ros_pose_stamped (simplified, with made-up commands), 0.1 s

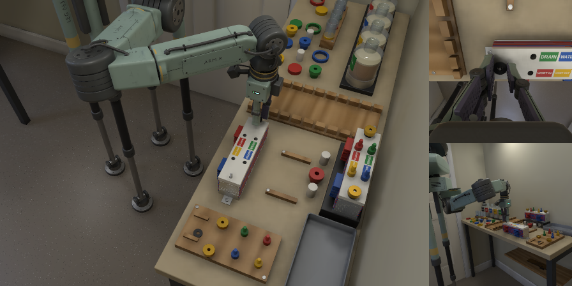R 584 33 100, 0 0 -100, 44 -90 0, 19. Base. Camera 1058 -512 889, -48 40 -78, 65 76 -1
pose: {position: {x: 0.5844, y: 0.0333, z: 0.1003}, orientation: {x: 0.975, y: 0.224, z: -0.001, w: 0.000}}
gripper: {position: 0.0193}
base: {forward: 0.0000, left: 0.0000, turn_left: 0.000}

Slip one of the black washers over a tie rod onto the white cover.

pose: {position: {x: 0.5844, y: 0.0332, z: 0.0963}, orientation: {x: 0.974, y: 0.224, z: -0.001, w: 0.001}}
gripper: {position: 0.0000}
